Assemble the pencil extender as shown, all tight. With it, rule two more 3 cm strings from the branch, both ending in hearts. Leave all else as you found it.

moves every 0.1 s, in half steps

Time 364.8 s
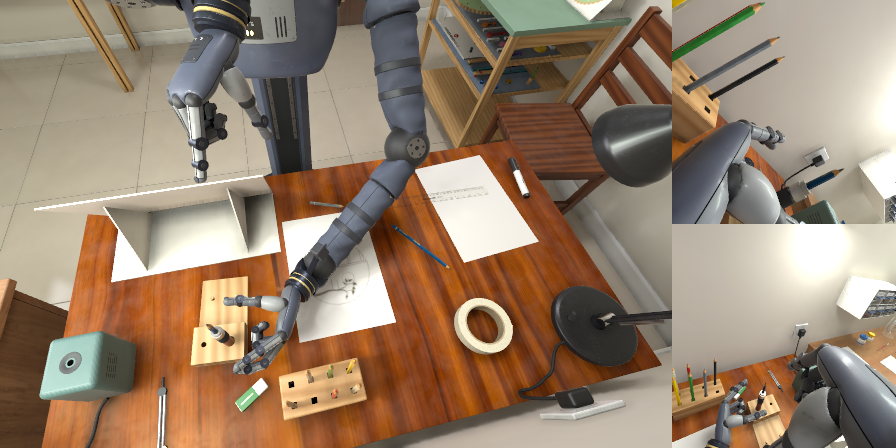C560 R472579325522591464442483421071t515488623i515605624m506543577r490540566l479539559e402513355 L462648282407479470469499595096t515512623i524394624m507394625r490460566l479461559e545626373

Lt506495502i500497499m500499500
Lt536473501i500491496m500491498r500501508l500500502
Lt557443487i501475486m499478495r498488538l500500516
Lt550419466i502470479m498467488r493443553l491475542
Lt510413453i503471475m498465480r493400523l482432534
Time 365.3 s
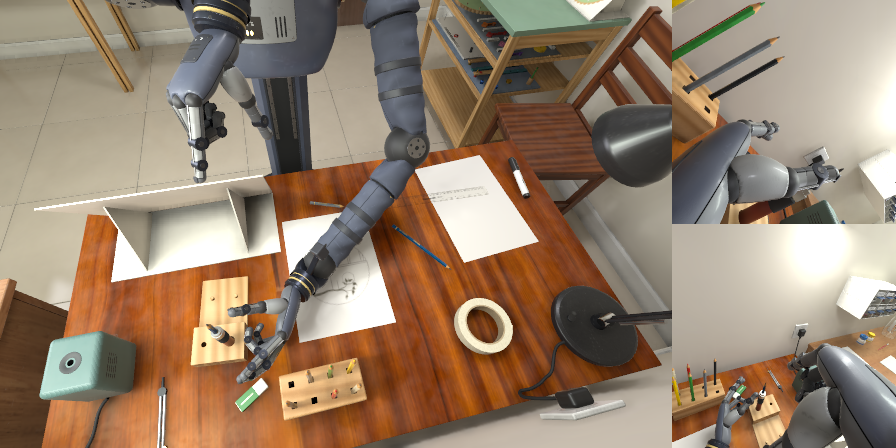C560 R472579325522591464442483421072t515488623i515605624m506544574r490540566l479539559e402513355 L462648282407479470469499595072t574459612i525373613m506371620r488447607l479459581e545626373

Lt486439464i502484485m499480486r495410493l481420507
Li501495495m499489490r499460485l488449489
Li500502502m500497497r500492493l498484491
Li498520512m500510507r500504502l499497497
Lt501502502i497542512m500536516r502520509l501508504
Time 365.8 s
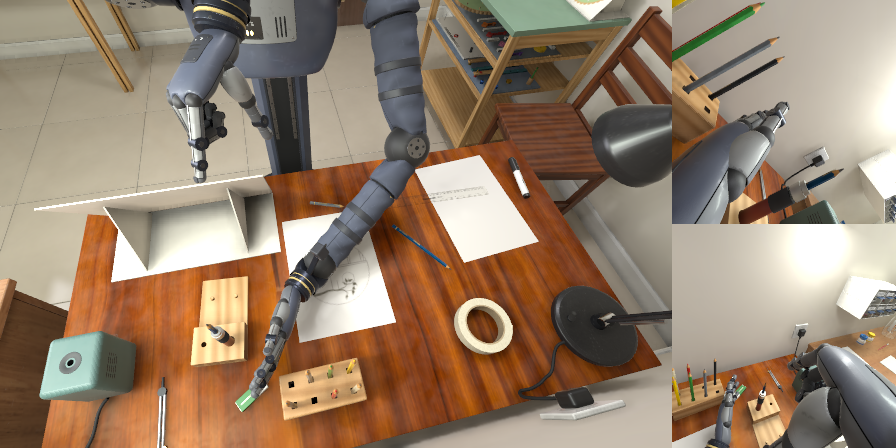C560 R472579325522591464442483421072t515488623i515605624m506544574r490540566l479539559e402513355 L462648282407479470469499595025t560399576i526365606m504352607r483363605l460384592e545626373

Lt504505504i497551501m500556509r503544509l505527508
Lt505505503i498537493m500551497r503547501l508540502
Lt504503501r502534493l506533496
Lt502501500i500506497l503518494
Lt500501501m500503498r500507496
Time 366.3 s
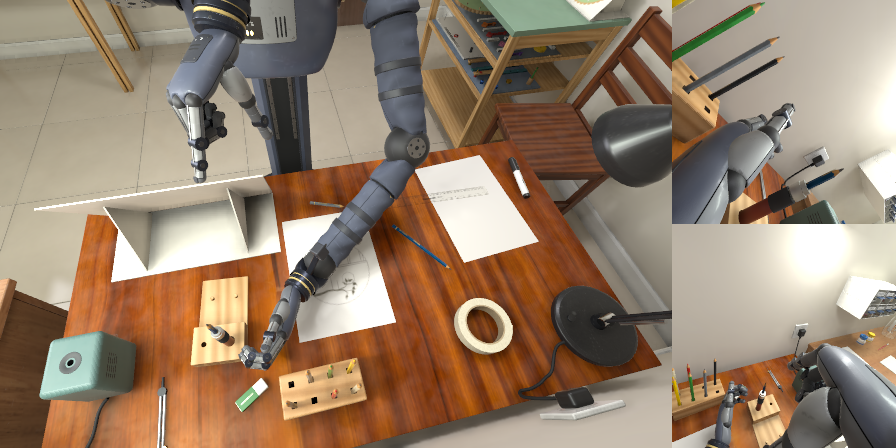C560 R472579325522591464442483421072t515488623i515605624m506544574r490540566l479539559e402513355 L462648282407479470469499595000t565404579i523419606m505415612r487419608l467427594e545626373

Li500501499l501504497
Lm500501500
hold
hold
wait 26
Rt500514502i500492502 L488500497
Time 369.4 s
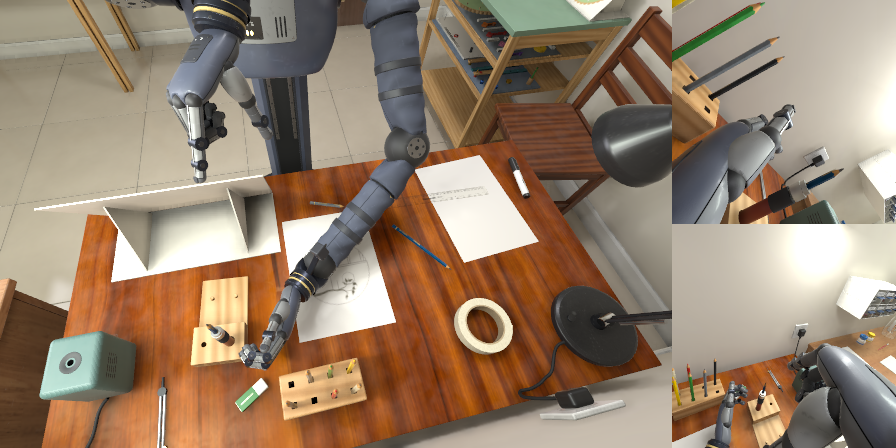C560 R472579325522591464442483421071t515488623i515605624m506544574r490540566l479539559e402513355 L462648282407479470469499595000t564404580i523420605m505416611r487421606l468431591e545626373

Rt500517500i500488501 L475500491
Rt500515497i500488501 L459498484
Rt500510491i500493498 L448500479
Rt501512484i500491489 L447500481
Rt501510486i501488483 L453500489i500511494m500512494r501512493l501510495
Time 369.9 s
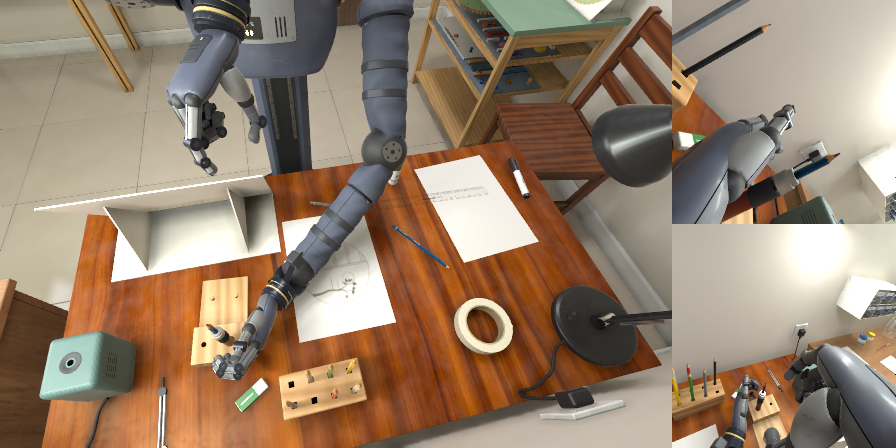C560 R472579325522591464441483421040t516511615i515587623m506544574r490540566l479539559e402513355 L451648278407478470470499595000t564404580i523420605m505416611r487421606l468431591e532625369

Rt501512491i501490485 L460500495i500513493m500514492r501514492l501511494
Rt500503497i501490492 L465498500i500512492m500513492r501513492l501510493
Rt500505499i500497498 L470498502i499510491m500512490r500511490l501508492
Ri500496500 L477502502i499509491m500510490r500509490l501507491
Rt500503499i501496498m500500499 L485502502i500508490m500509489r500508489l501506491
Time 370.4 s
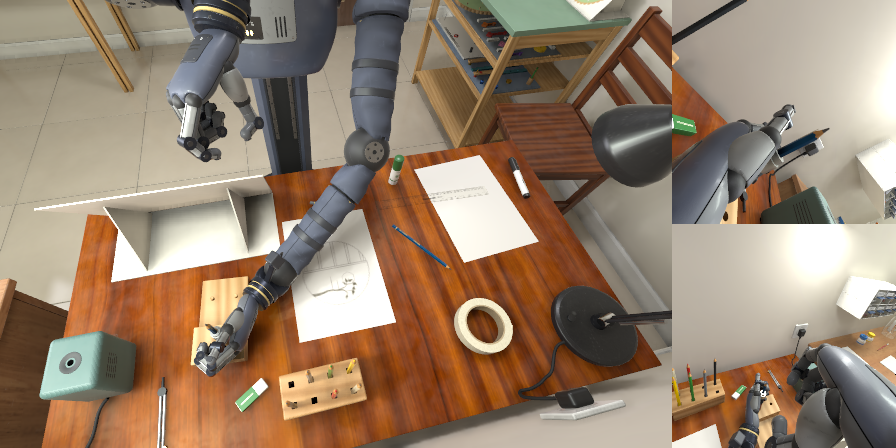C560 R472579325522591464442483421022t516522606i516573608m506544574r490540566l479539559e402513355 L441648278407478470469499595000t564404580i522440590m505438595r487443590l470448577e523624369

Rt501500500i500497500m501500500 L496500501i500507490m500507489r501506489l501505491
Rt500501500i500496499m500500499 Li500506490m501507489r501506489l500504491
Rt501508498i502491497m500500497r500500497l500500498 Li500506489m500507488r500506489l500504491
Rt500500501i500501500m500500501r500500501l500500501 Li500506489m500507488r500506488l500504491
Rt500498500r500500501l500500501 Li500502497m500506488r500505488l500503491
